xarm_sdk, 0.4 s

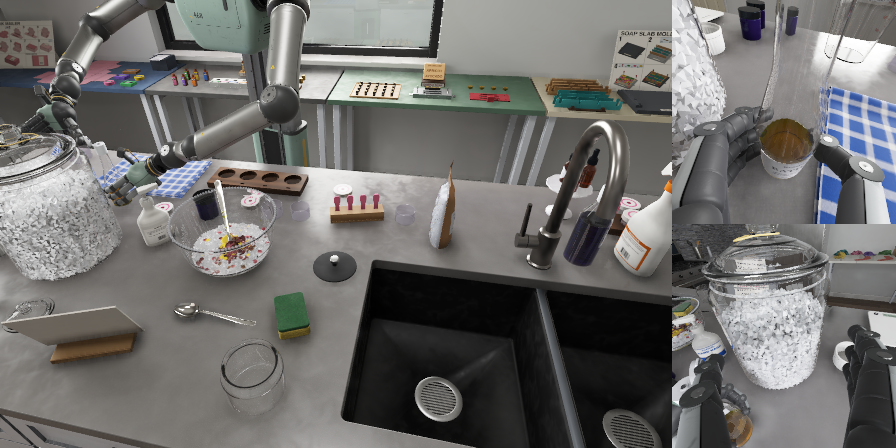R 615 -211 1130, 74 60 -31, 63 -77 1, 126, tips 0 -76 145, 23 74 146, 0 74 147, -23 74 147. L 539 -138 957, 43 -77 -47, -87 -50 2, 42, tips 0 32 145, 23 -21 146, 0 -27 146, -23 -30 145. Base. Camera 1113 936 1597, -69 -38 -62, -47 88 -3
right.set_servo_cartesian([615.0, -211.3, 1130.0, 177.8, -71.9, 41.5])
right.set_gripper_position(850)
right.move_thumb(0.0, -75.5, 144.9)
right.move_index(23.0, 74.0, 146.5)
right.move_middle(0.0, 74.1, 146.8)
right.move_ring(-23.0, 74.1, 146.7)
left.set_servo_cartesian([539.4, -138.5, 957.4, 177.5, -62.2, -57.8])
left.set_gripper_position(282)
left.move_thumb(0.0, 32.4, 144.6)
left.move_index(23.0, -20.7, 146.0)
left.move_middle(0.0, -27.2, 145.8)
left.move_ring(-23.0, -29.9, 145.2)
base.move(0.0, 0.0, 0.0)

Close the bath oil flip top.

right.set_servo_cartesian([586.0, -191.0, 1130.1, 177.8, -71.9, 41.5])
right.move_thumb(0.0, -76.5, 145.1)
right.move_index(23.0, 73.7, 146.6)
right.move_middle(0.0, 73.6, 146.7)
right.move_ring(-23.0, 73.7, 146.9)
left.set_servo_cartesian([538.7, -137.9, 954.9, 177.2, -62.1, -57.5])
left.set_gripper_position(181)
left.move_thumb(0.0, 2.1, 133.8)
left.move_index(23.0, -10.9, 143.0)
left.move_middle(0.0, -9.4, 140.2)
left.move_ring(-23.0, -12.6, 140.6)
base.move(0.2, -0.1, 0.0)
